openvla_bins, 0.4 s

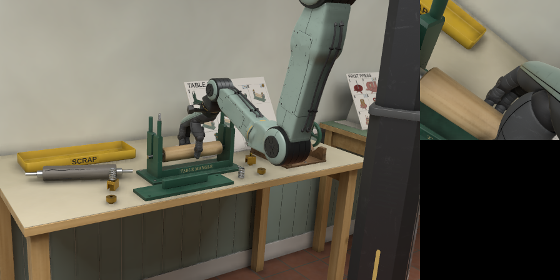R -62 37 1660, -5 96 27, -54 -25 80, 47, tips 20 23 148, 31 89 150, 8 89 150, -13 52 67. Base. Camera 558, 5 -96 -27

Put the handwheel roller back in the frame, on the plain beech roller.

128 128 128 128 128 128 148 128 123 128 128 134 128 128 134 128 128 126 136 128 128 128
